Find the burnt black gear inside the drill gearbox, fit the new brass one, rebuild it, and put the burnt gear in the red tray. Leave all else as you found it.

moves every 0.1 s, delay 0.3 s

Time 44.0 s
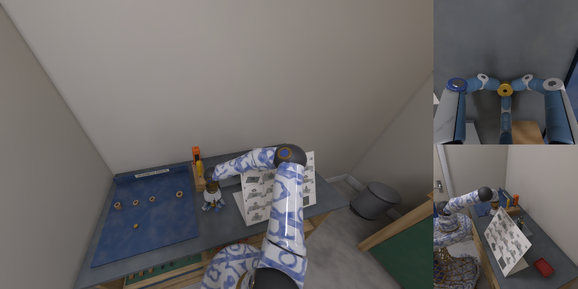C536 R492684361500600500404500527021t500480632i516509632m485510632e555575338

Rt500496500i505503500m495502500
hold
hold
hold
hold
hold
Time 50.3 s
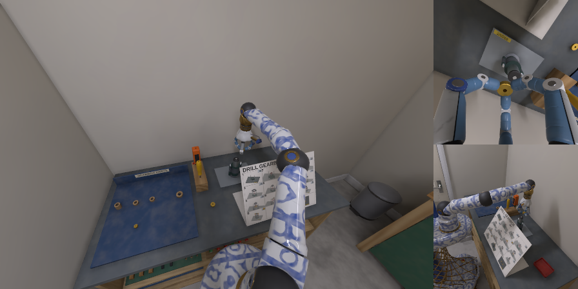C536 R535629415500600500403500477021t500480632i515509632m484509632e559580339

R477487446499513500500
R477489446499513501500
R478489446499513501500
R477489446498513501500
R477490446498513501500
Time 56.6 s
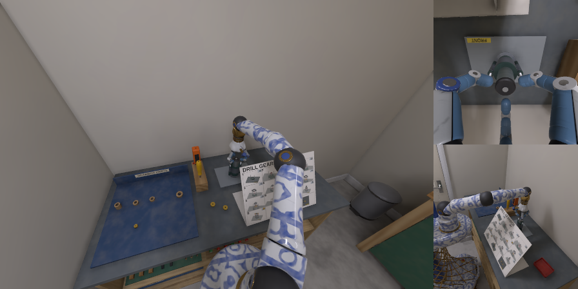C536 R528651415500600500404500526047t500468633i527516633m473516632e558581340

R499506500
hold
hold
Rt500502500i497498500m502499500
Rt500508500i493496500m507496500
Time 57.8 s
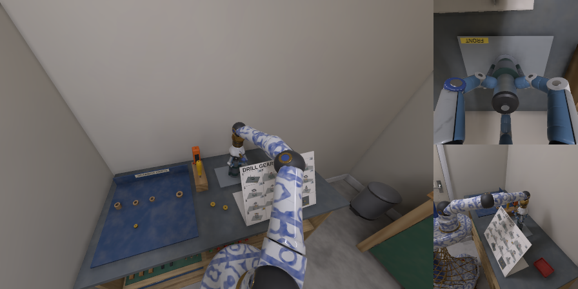C536 R528658416500600500404500526033t500475633i521512633m479512633e559584341

Ri489494493
R500498500
R500492500
R500485500e496492498
R500479499e495489497
R499474499t500509495i488493493
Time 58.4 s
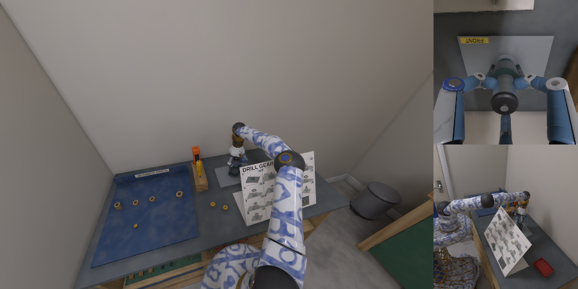C536 R528658416500600500404500526030t500476632i519511632m480511632e559584341

R497464498t500511494i487492491m514492491
R493456496499501500500t500512493i485491490m515491489
R480457490500504500500i484491489m516490489
R467465483500507500500
R459477475500509500500
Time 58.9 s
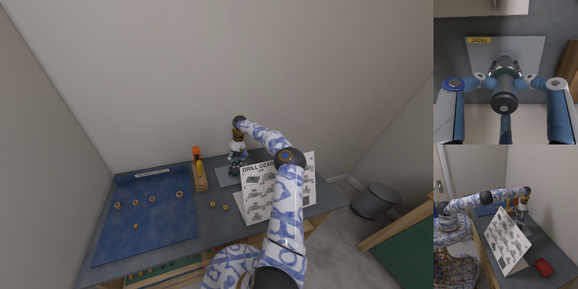C536 R527646415500600500404500526030t500476632i519511632m480511632e557579339

R459490469499510500500
R468507463499511500500
R478520458499511500500e508480482
R488529456500511500500e511481481
R494534456500510501500e512485483
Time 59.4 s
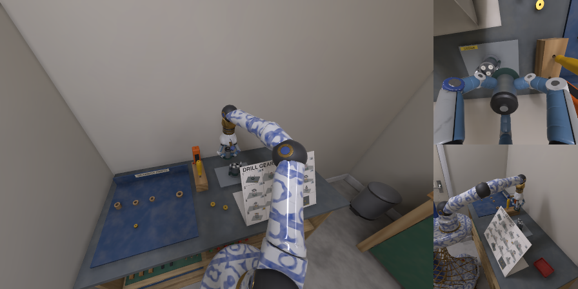C536 R511631406500600501408500538030t500476632i519511632m480511632e551568335

R496536457499510501500e510488485
R497536457499510501500
R496536457499510501500
R496536457499509501500
R496536459499509500500
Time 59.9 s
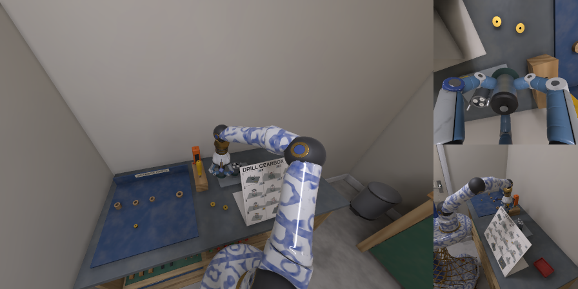C536 R504646384501600501417500555030t500476632i519511632m480511632e556559326

R497537463499508500500t500513493i485490490
R498535474500506500500
R499531486500503501500
R499522494e502513512
R500513498t500510495i488492493m512492492e506513510
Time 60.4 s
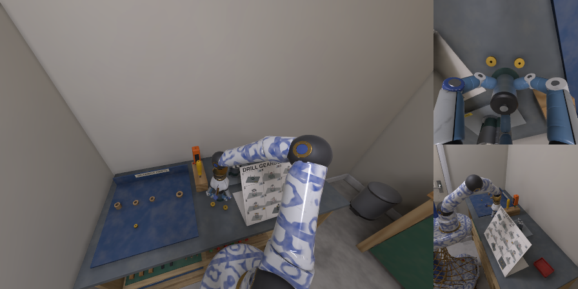C536 R502666363501600500427500568030t500476632i519511632m480511632e555556323

R500505500500500500500t500503499i496497498m505497498e504507505
R500501500t500499500i501500500m500500501
Rt500498500i501501500m499501500
Rt500498500i501501500m498501500
Rt500498500i502501500
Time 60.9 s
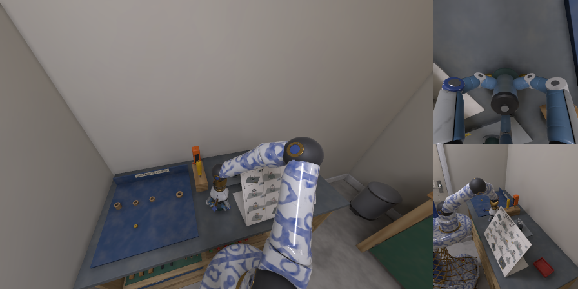C536 R501676359500600500429500570030t500476632i519511632m480511632e555561328

Rt500495500i506503500m495502500
Rt500495500i507504500m494503500
Ri505503500m496503500
hold
hold
hold
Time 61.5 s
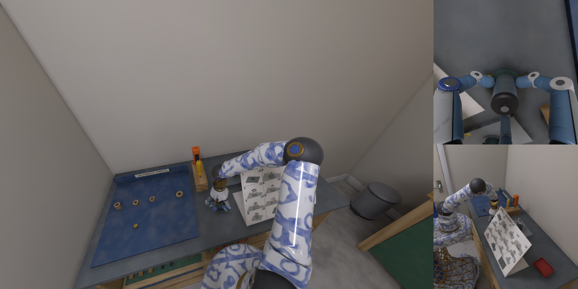C536 R501676359500600500429500570042t500470632i525514633m475514632e555561328

R500490500
R500479500
R500465501
R499455504500499500500t500498502i503502503m497501503
R498450509500497500500t500495507i507505510m492504510
R497449513499495500500t500492510i508505510m492504510
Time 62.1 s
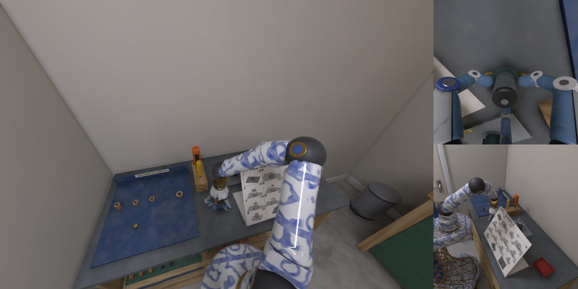C536 R501672359500600500429500570047t500468632i527516633m473516632e556559326

R496449518499494500500
R495450521499494499500
R494451523500493499500
R494451524500493500500
R496452525500492500500t500499500
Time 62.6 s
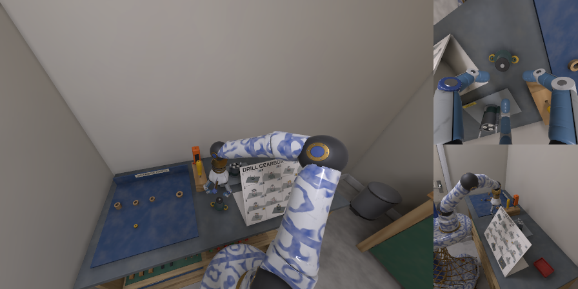C536 R500647364500600500425500566065t500461642i536521643m465520642e558552317

R499454527500492500500
R506462533500491500500
R514473540500490500500
R523492543500489499500
R528508542500490499500
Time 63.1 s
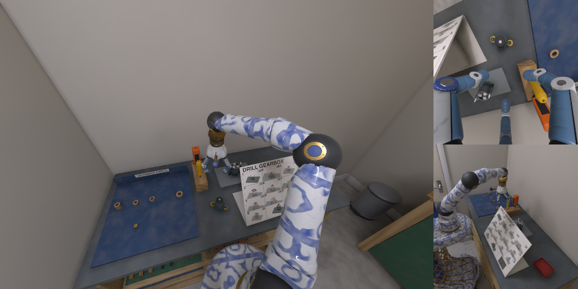C536 R498622376500600500417500555066t500459643i536521643m465520643e555552319

R532520539501492500500
R533526536501493500500
R533528535501493499500
R532530535501493499500
R530534532501493499500
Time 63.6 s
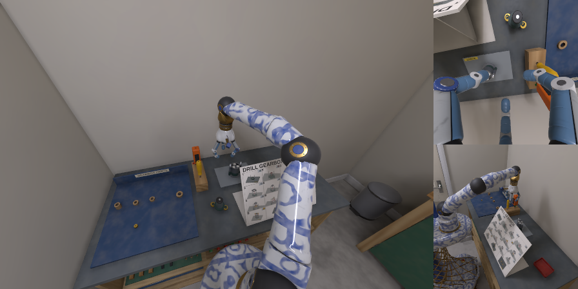C536 R510619397499600499408500540066t500459643i536521643m465520643e555563329

R526539527501494500500
R517544518
R510546510501498499500
R504538504
R501526502
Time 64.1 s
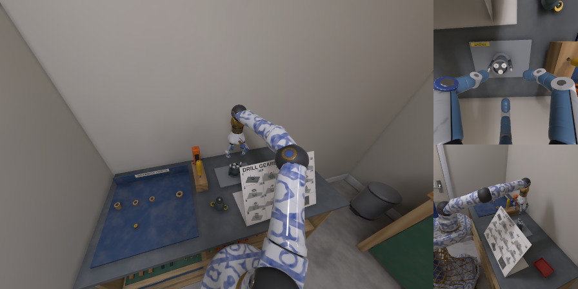C536 R525635413499600499404500528066t500459643i536521643m465520643e557577338

R500514500
hold
hold
hold
hold
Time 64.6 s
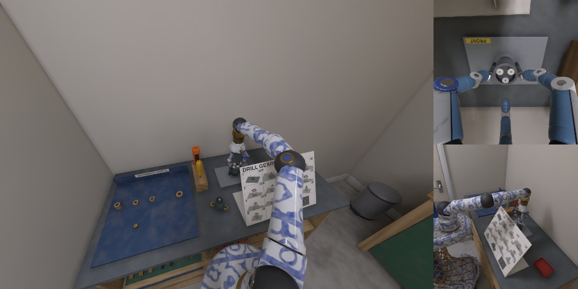C536 R528652415500600499404501527066t500459643i536521643m465520643e559584341

R500500500501500501500
hold
hold
hold
R499508501499501500500
R499516501
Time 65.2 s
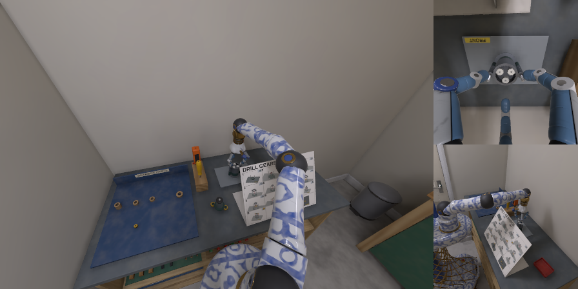C536 R528652415500600501404499527066t500459643i536521643m465520643e560584340

R499523501
R499525500
R499524499
R500522500
R501516500
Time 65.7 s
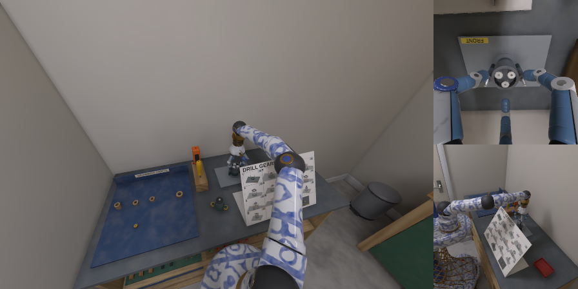C536 R528658416500600500404500528066t500459643i536521643m465520643e560587342

R500511500
hold
hold
hold
Rt500504495i495497494m504498494
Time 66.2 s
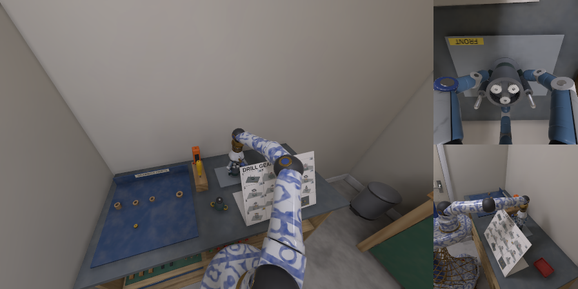C536 R527668416500600500404500528066t500459643i536521643m465520643e561591343

R500500500t500505494
Rt500505494i496497494m504498494
Ri497498495m503498495
Rt500502502i498499500m503499500
Rt500503502i494497500m506497500
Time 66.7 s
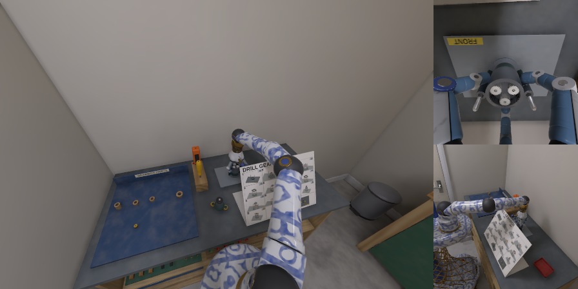C536 R527668416500600500404500528057t500463638i531518638m469518638e561591343

Rt500508501i490495499m510495499
Rt500508499m509494498
Rt500509496i490494495m510494495
Rt500509494
Rt500509495
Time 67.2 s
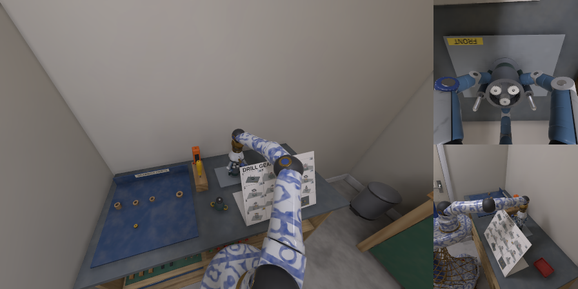C536 R527668416500600500404500528052t500465640i529516637m471517637e561591343

Rm509494495
hold
R500496500
R500489500
R500484500
R500482499
R500482499
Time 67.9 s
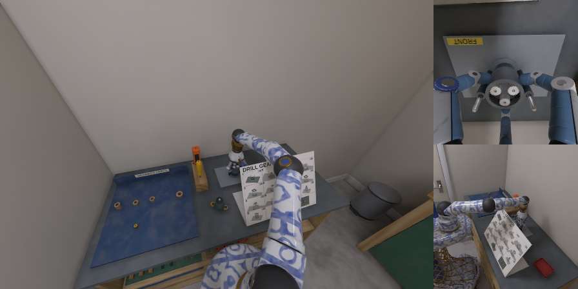C536 R527668416500600500404500527051t500465639i528516636m471516636e561591343

R500481500
R500480500
R500477500500501499500t500509496i492495496m509494496e494487497
R496472498500504499500
R488468495500509500500
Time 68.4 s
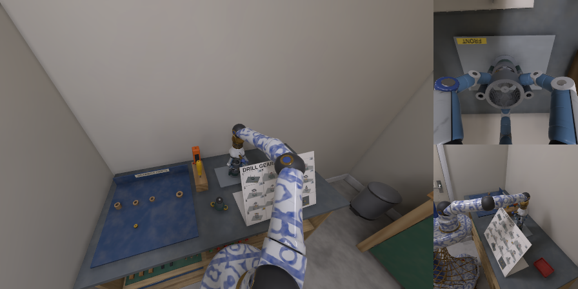C536 R527659416500600500404500528051t500465638i528516636m471516636e560587342

R480476492500514500500
R475492491500518500500
R473504490500520500500
R473508490500520500500
R474516490500519500500
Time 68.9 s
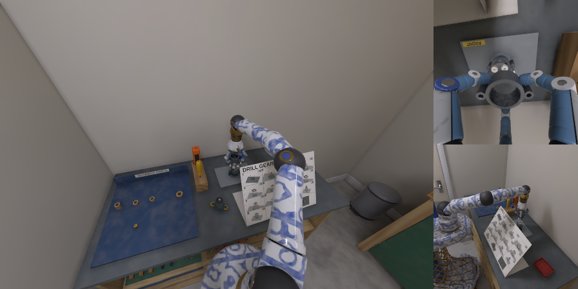C536 R523646414500600500408500539051t500465638i529516636m471516636e557580340

R476529491500517500500
R482542493500513501500
R491550497500507501500
R498550499
R500544500
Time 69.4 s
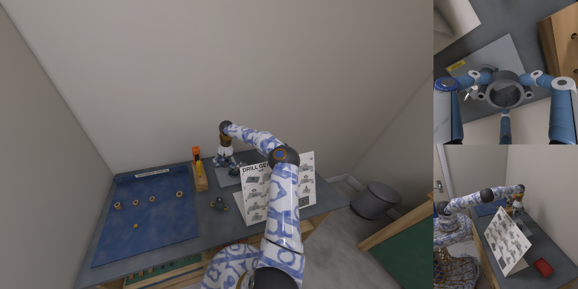C536 R509654409501600500427500568051t500465638i529516636m471516636e552579341

R500532499
R500520499
R500510500500500500500t500505498i496497498m504497498
R501501500t500500501i499500500m501500500
R501497500t500499501i501500501m499500501
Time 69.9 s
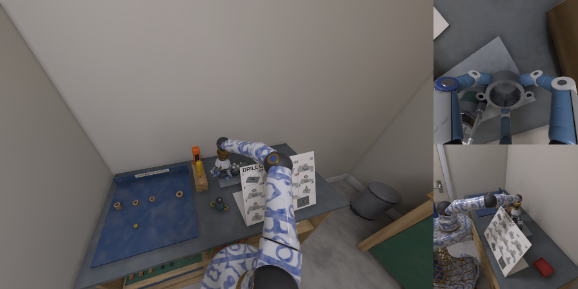C536 R507678408500600500431500572051t500465638i529516636m471516636e552590345

Ri501501503m499501503
R500498500t500498502i502501503m498501503
Rt500499502i501501503m499501503
hold
R500495499t500499501m500500501
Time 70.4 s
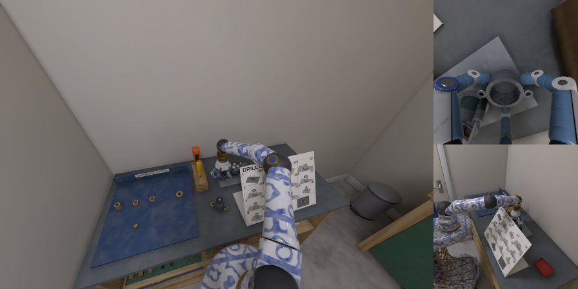C536 R507680408500600500431500572055t500463639i530517637m470517637e552591346

R500486499t500499500i501501500m499500500
R500474500t500499499m499501500
R500462500t500500499i502501500
R504456501500503500500m499501500e498477491
R511456503500507500500
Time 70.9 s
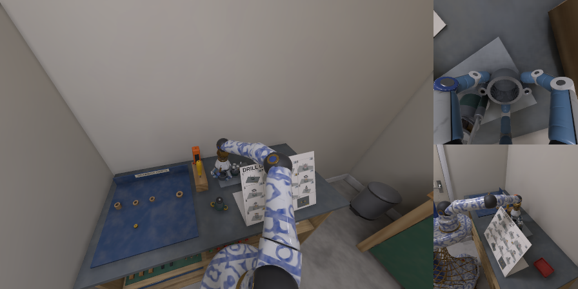C536 R507677408500600500431500572058t500461642i532518640m468518640e552589345

R517467506500512500500t500504495i496498494m504498494
R522483508499516500500t500505494
R525495509499518500500i496498494m504498494
R525500509500518500500i498499497m502499497
R525500509500517500500t500501498
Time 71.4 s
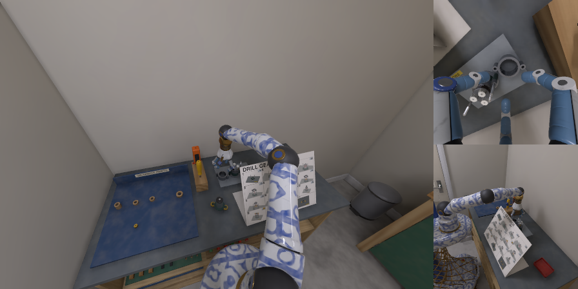C536 R511657410500600501438500579058t500462640i532519639m468519639e553579341

R524500508500517500500t500501498
R520500507500514499500t500501502i497498499m503498499
R514499505500511499500t500499502i500500499m500499500
R508499503500506500500t500501500
Rt500501497i501501500m498501500
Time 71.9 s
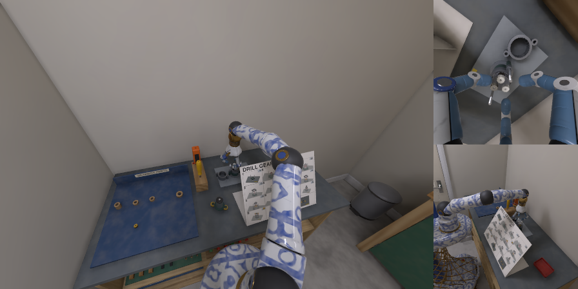C536 R524656414500600500466500594049t500467633i528516633m473516633e556580340

Rt500501498m499501500
Rt500500499
hold
R500500500
R500501500
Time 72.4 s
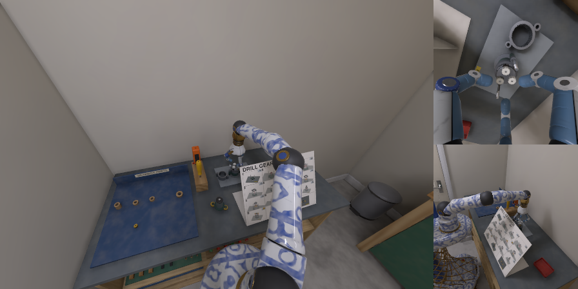C536 R528655416500600500476500597048t500468633i527516632m472516633e556581340

R500508500
R500516501
R500520501
R500520500
R500516500
R500511500
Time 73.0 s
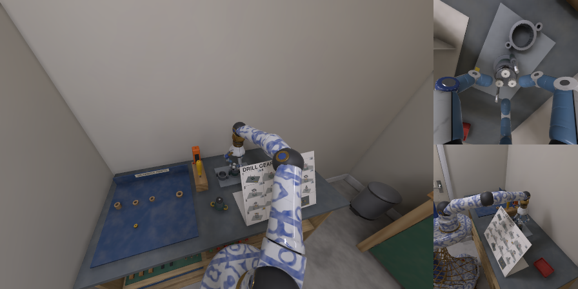C536 R528659416500600500475500597048t500468633i527516632m472516633e557582341

hold
R500501499
hold
Rt500505500i496497501m504497500
hold
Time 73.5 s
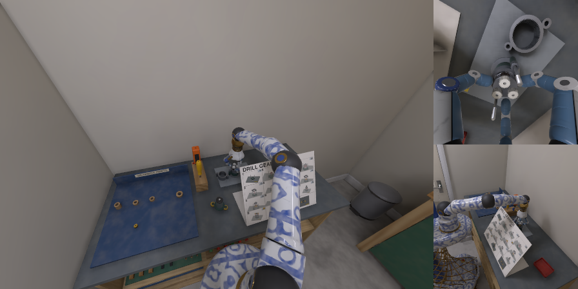C536 R528666416500600500476500597048t500468633i527516632m472516633e557585342

Ri496497500m504497500
Rt500504500i495497500m505498500
Rt500503499i498499499m502499499
Rt500504498i496498498m504498498
Rt500504498i496498497m504498497
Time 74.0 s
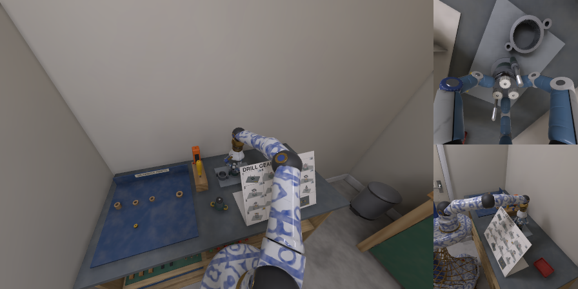C536 R528666416500600500475500597039t500472633i524514633m476513633e557585342

hold
R500498500t500505498i495497497m505497497
R500492500
R500486500
R500481500
R499473499
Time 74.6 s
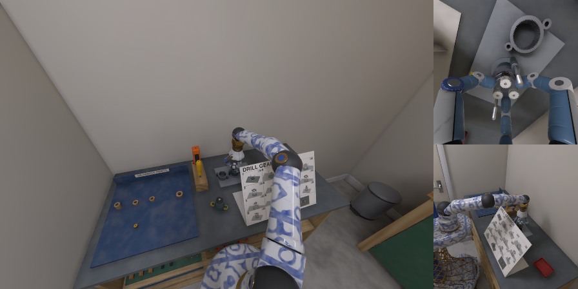C536 R528665416500600500475500597036t500474633i523513632m477513632e557585342

R498462498
R490464490500496500500
R478479477500490500500
R469498468500486499500e501478487
R466512465500484499500
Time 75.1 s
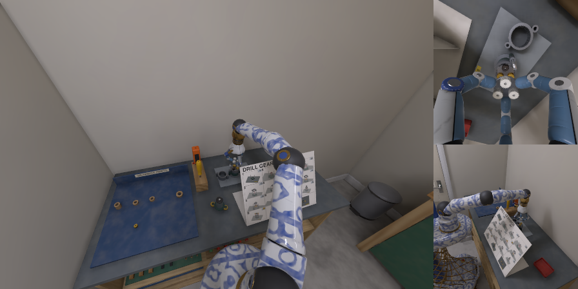C536 R527651415500600500475500597036t500474633i523513632m477513632e556580340

R465520464499484500500
R465522464499484501500
R466523464499484501500
R466524465500484501500
R470530470500486501500
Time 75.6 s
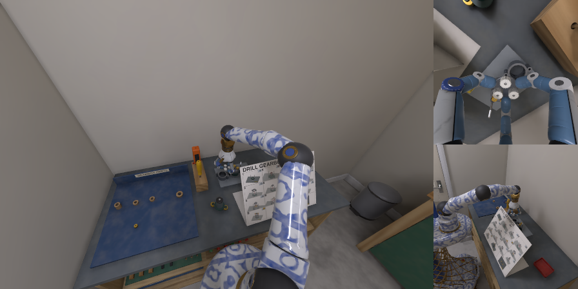C536 R511654398501600500451500587036t500474633i523513632m477513632e557571335

R477538477499490501500
R486542486499494500500
R494538494500497500500
R498528498
R500517499
